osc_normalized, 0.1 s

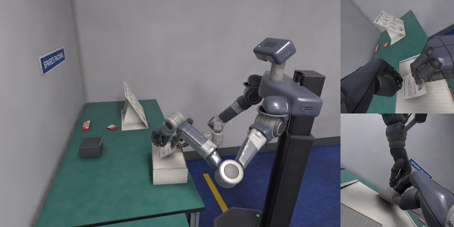R 507 137 953, 78 25 -57, 55 17 82, 0, tips 15 43 123, 23 54 124, 6 53 125, -10 43 56, -22 42 51. L 562 160 973, 9 -11 -99, -60 79 -14, 0, tips 14 -43 123, 22 -52 126, 4 -51 125, -13 -51 121, -28 -53 109. Base. Camera 370 1151 1552, 14 -92 -38, -99 -16 1

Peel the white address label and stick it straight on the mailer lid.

[-0.010, -0.005, -0.021, 0.000, 0.000, 0.000, 0.99, 0.000, 0.000, 0.000, 0.000, 0.000, 0.000, 0.000, 0.000, 0.000, 0.000, 0.000, 0.000, 0.000, 0.000, 0.000, -0.002, 0.001, -0.017, 0.000, 0.000, 0.000, 1.00, 0.000, 0.000, 0.000, 0.000, 0.000, 0.000, 0.000, 0.000, 0.000, 0.000, 0.000, 0.000, 0.000, 0.000, 0.000, 0.000, 0.000, 0.000]
